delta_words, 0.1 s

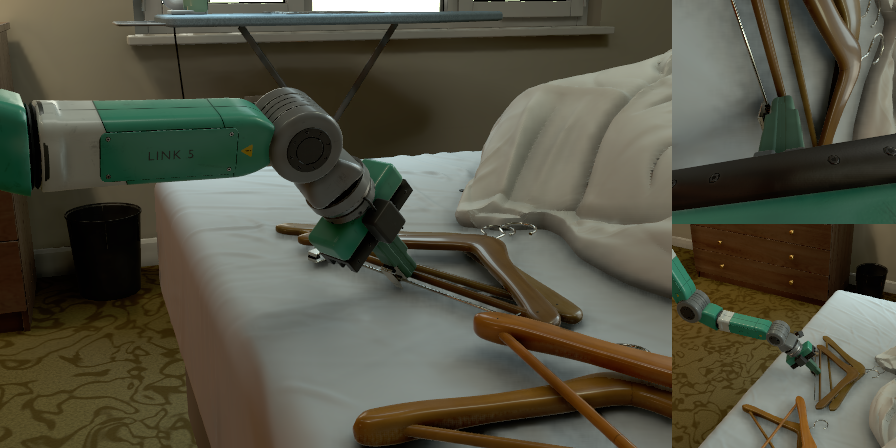R 73 286 822, 51 74 44, 56 -67 49, 0. Camera 309, 0 28 96, 100 1 0

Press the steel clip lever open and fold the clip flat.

R left 6 down 12 near 5 tipaway 0
